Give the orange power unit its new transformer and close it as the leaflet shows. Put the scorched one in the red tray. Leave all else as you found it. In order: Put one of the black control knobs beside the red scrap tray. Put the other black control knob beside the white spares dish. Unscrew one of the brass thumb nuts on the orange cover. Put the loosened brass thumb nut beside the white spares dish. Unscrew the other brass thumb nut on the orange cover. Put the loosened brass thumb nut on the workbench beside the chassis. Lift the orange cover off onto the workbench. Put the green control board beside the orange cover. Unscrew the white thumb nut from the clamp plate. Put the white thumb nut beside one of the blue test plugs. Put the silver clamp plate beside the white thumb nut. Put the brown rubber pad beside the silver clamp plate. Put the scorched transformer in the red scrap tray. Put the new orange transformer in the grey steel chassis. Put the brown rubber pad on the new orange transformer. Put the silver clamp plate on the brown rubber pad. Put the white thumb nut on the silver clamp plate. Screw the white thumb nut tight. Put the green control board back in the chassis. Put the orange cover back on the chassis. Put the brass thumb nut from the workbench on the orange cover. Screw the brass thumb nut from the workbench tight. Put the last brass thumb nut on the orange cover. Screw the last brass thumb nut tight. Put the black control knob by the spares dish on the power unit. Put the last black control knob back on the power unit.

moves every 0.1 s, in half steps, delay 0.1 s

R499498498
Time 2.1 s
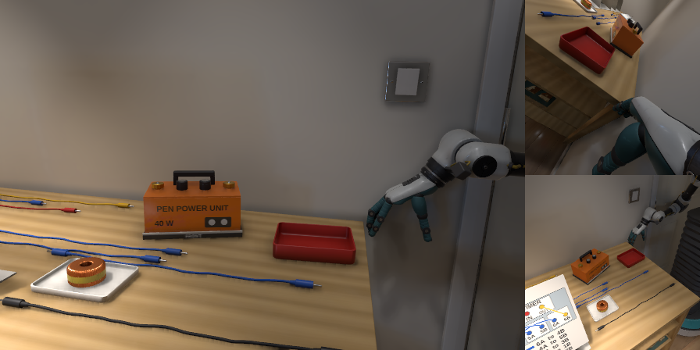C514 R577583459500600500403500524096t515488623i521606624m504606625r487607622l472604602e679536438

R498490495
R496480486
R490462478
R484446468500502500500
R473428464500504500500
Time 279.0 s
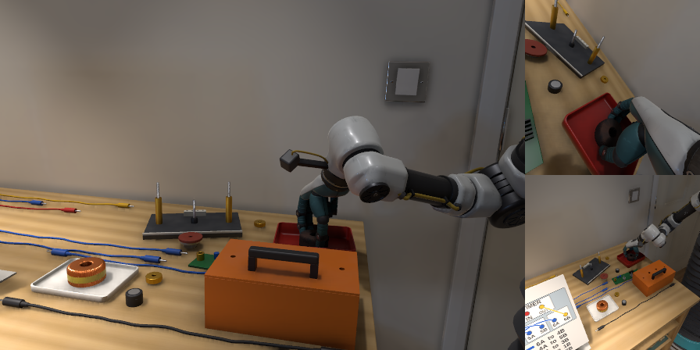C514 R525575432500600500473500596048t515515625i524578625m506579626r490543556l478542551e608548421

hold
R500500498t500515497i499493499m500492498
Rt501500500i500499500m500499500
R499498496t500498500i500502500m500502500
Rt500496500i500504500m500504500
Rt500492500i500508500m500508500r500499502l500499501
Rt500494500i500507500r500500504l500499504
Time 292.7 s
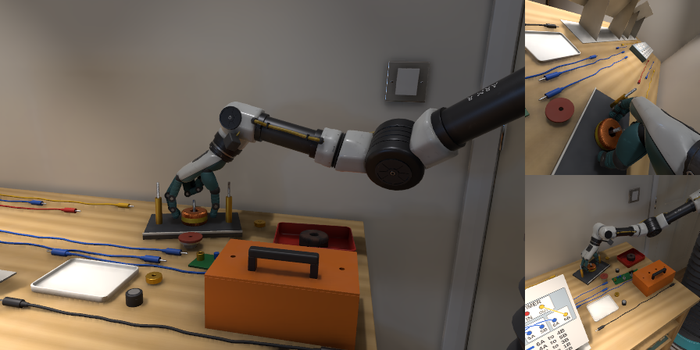C514 R463573457500600500400500499067t514506624i524588625m506588625r490542558l478540552e558531420

Rr500501504l501499504
Rt500501500l501499504
Rr500501503
Rr500500502
hold
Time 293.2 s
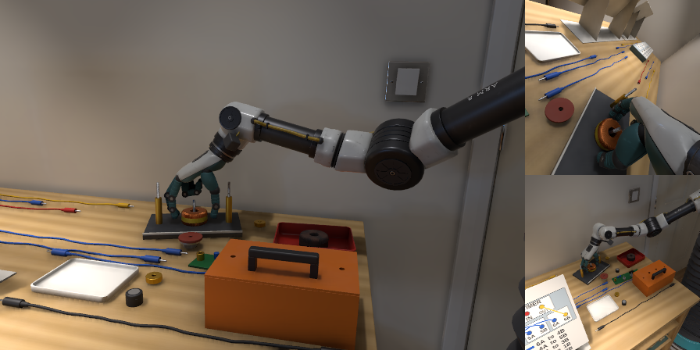C514 R463573457500600500400500499067t515506624i524588626m506588626r490542564l479539559e558531420

Rr500499501
hold
R502490498r500499501
R504472497
R504450497
R504436497
R502436498
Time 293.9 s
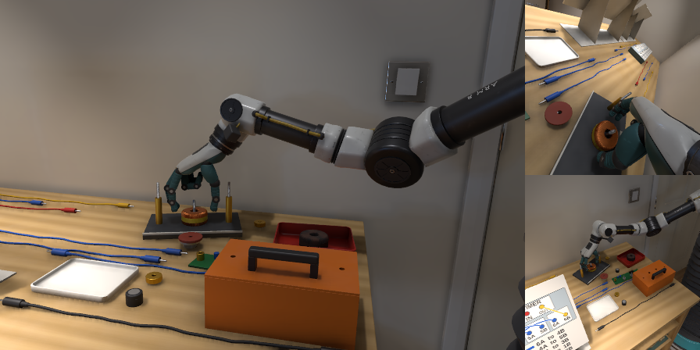C514 R463567457500600500400500499067t515506624i524588626m506588626r490540566l479539559e558531421

R502456498
hold
hold
hold
R503486495500496500500t500505500i499496500m500495500
R503474490500494500500
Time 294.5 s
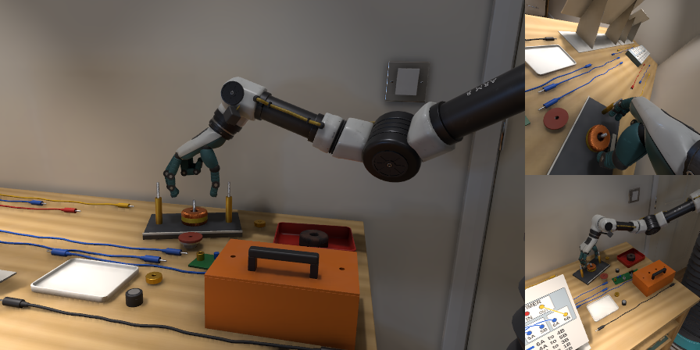C514 R463561457500600500400500499067t515506624i524588626m506588626r490540566l479539559e557528422

R505464465500488500500t500505500i500496500m500495500
R509464436500484500500t500502500i500499500m500499499
R511474408500480500500t500509500i500496500m500496499r500500499l500501499
R511490393500476500500t500503500i500498500m500498500r499500500l500501500
R511520404500476500500t500511499i500494499m500493499r500500498l500501499
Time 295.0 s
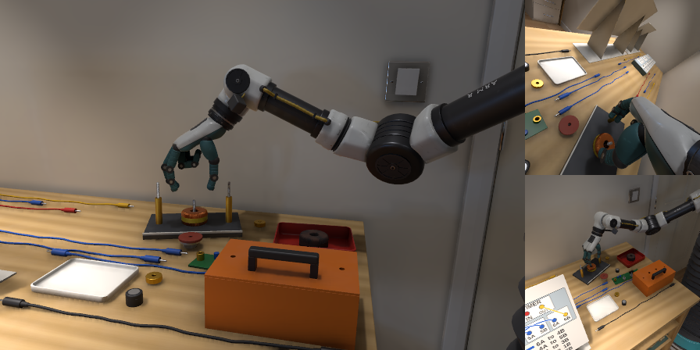C514 R464555446500600500401500489054t515513624i524583626m506582625r490540566l479539559e559530423

R508544428500478500500t500496500i500500499m500501500r500500501l500500501
R506548459500486498500i500501500r500500501
R503534481500490498500
R501514496500496500500
R502504498
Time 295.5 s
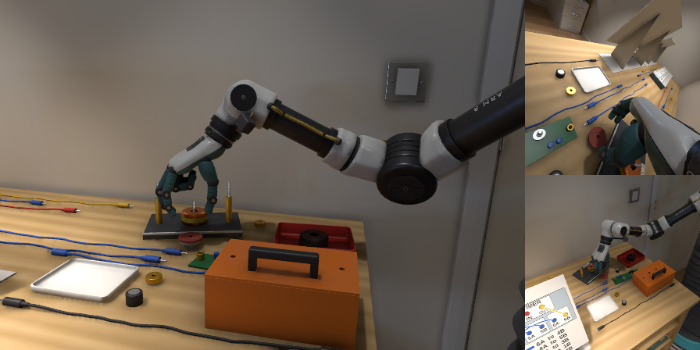C514 R466563431500600501403501474053t515513624i524581625m506581625r490540566l479539559e562537418

hold
hold
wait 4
R504516497
R504534497
R504546497
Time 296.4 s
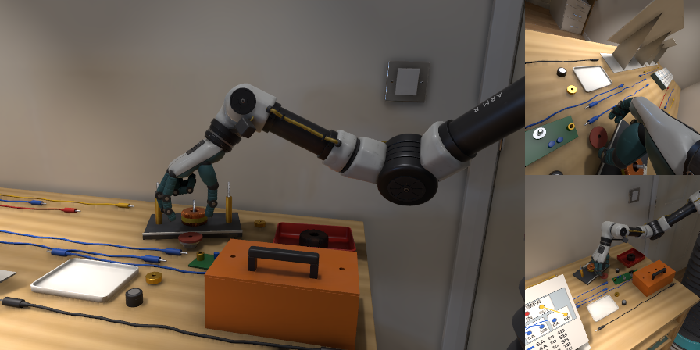C514 R466564431500600501404500473054t515512624i524581625m506581625r490540566l478539560e562538418

R502538498
R502532498
R502522498
hold
R502500498
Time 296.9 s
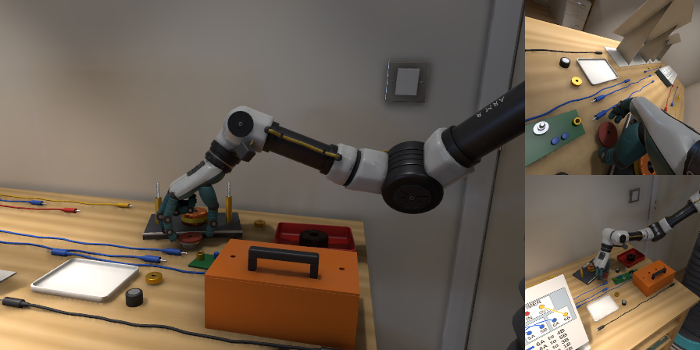C514 R466574431500600500404500473054t515512624i524581625m506581625r490540566l478539560e563540416

R502496498
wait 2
Rt500511500i500489500m500489500
Rt500505500i500498500m500498500r500500499
Rt500504500i500497500m500497500r501500500
Ri500499500m500499500
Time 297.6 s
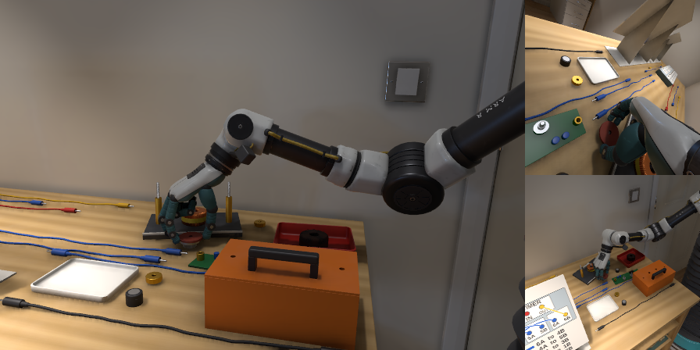C514 R466575431500600501404500473044t515518624i524576625m506577625r490540566l478539560e564541415

Rt500505499i500495499m500496499r500500499l500500499
Rt500507499i500495499m500496499r499500497l501500497
Rm500496499
Rr500500497l501500497
Rr500500497
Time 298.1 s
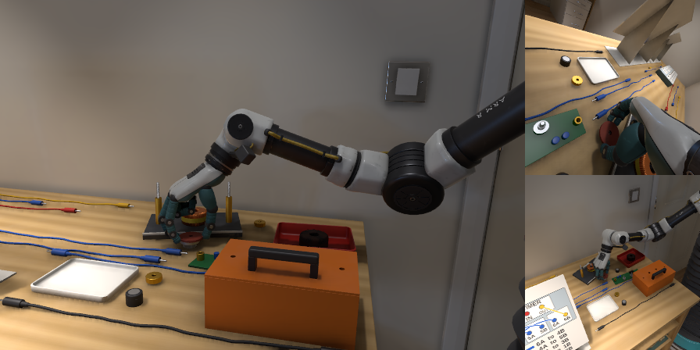C514 R466575431500600501404500473041t515519624i524574625m506575625r490540563l479539557e564541415

Rt501507499l500500498
Rr500500497l500500498
R502494498
R502482498r500501498l500501498
R502466498498504500500
R502446500498522500500
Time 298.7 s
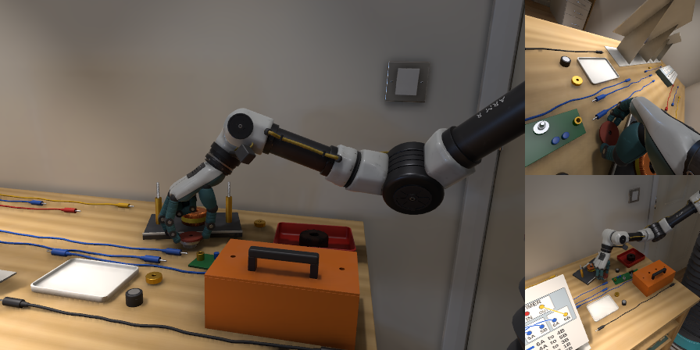C514 R466574431500600501404500473040t515519624i524574625m506575625r490540559l479540553e563541416

R503432504500546500500r500501499l500501499
R501420520502572500500
R498418541500590500500
R494442570500602500500
R491474592500606500500
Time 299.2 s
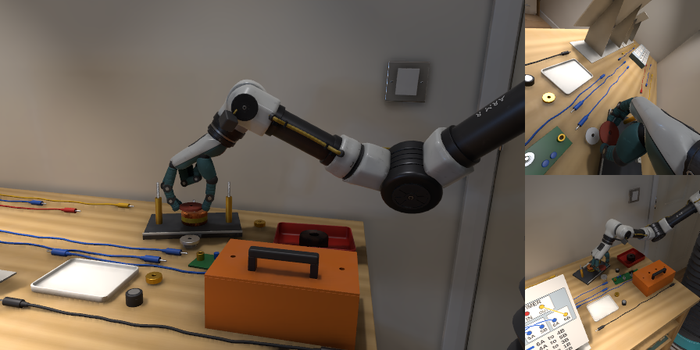C514 R466559435500600500401500516040t515519624i524574625m506575625r490541558l478541552e562540415

R491500596500600500500
R492510588502592500500
R496518557502568500500
R500520526502544500500
R503514508502522500500
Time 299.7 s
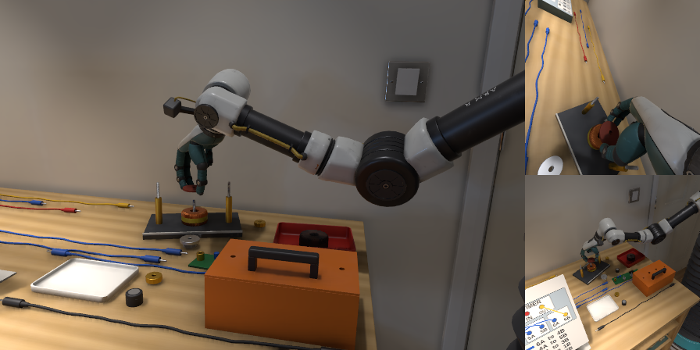C514 R463558455499600499441501581040t515519624i524574625m506575625r490541558l478541552e550535408

hold
hold
hold
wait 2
R502498498
hold
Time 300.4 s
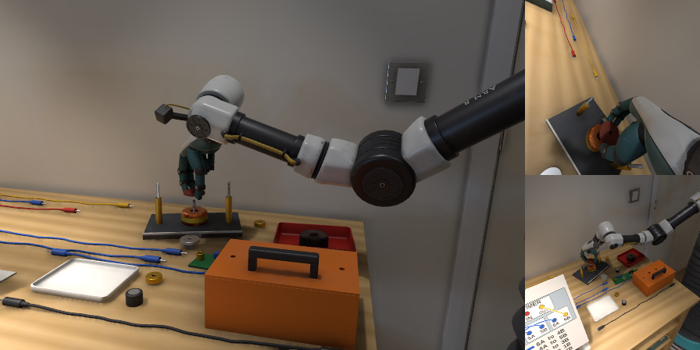C514 R463560457499600500449500586040t515519624i524574625m506575625r490541558l478541552e548534406

hold
hold
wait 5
R502506498
R500516498
R502520498
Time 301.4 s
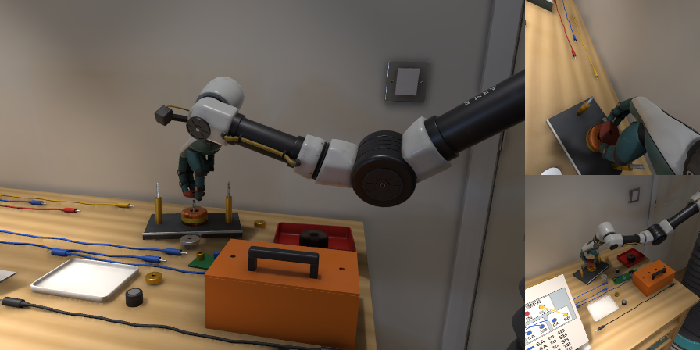C514 R463562457499600500449500586040t515519624i524574625m506575625r490541558l478541552e548535406

R502514500
R502506500
R502500498
hold
hold
hold
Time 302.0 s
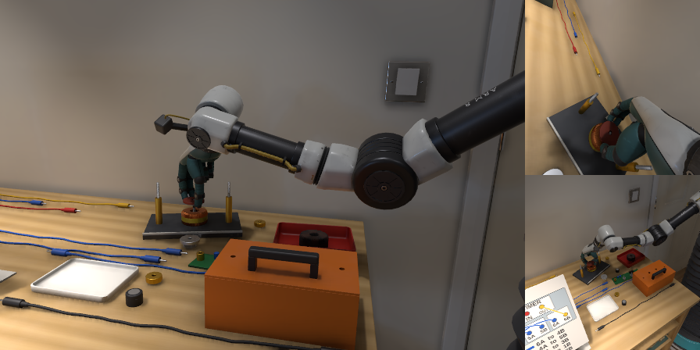C514 R463565457500600500449500586040t515519624i524574625m506575625r490541558l478541552e549535405

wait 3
R502506498
R504516497
R504520497
R502514500
R502506498
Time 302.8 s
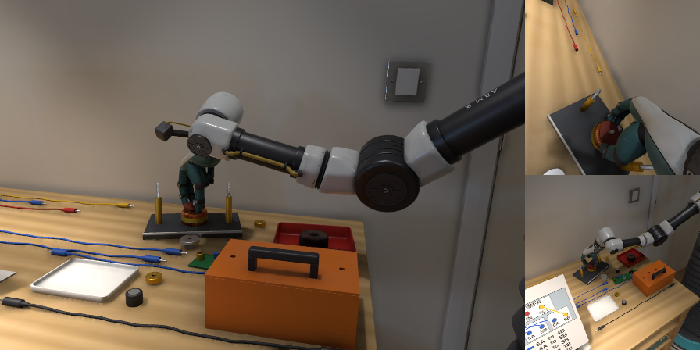C514 R463568457500600500449500586040t515519624i524574625m506575625r490541558l478541552e549536405

R502500498
hold
hold
Rt500503500i499498500m500499500
Rt500501500i500500501m500500501
